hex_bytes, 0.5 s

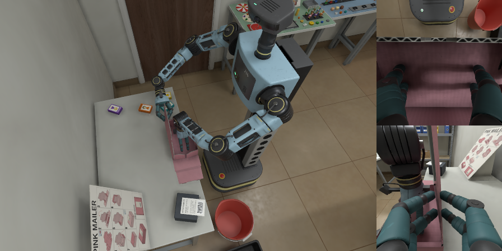R -139 1062 705, 22 30 -93, -97 -1 -23, 5, tips 18 -13 129, 19 8 128, -19 10 129, -19 -9 129. L -47 1201 644, 0 100 0, 23 0 -97, 112, tips 18 66 132, 19 -66 131, -19 -67 131, -19 66 131. Base. Camera 2016, -1 85 53, 100 1 0

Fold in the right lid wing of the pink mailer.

7FA8017F880080080085E80D6D381580096881C8009028198006F38178017FC7FF800800800000800800800800800800800800800800800800800800800
